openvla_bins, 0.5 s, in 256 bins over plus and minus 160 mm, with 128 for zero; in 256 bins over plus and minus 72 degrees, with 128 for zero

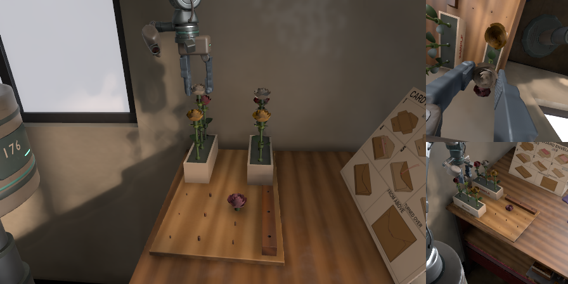R -63 -148 875, 4 91 41, -99 -3 15, 43. Base. Camera 1302, -4 -91 -41

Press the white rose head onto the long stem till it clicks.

128 132 130 128 128 128 94 128 128 128
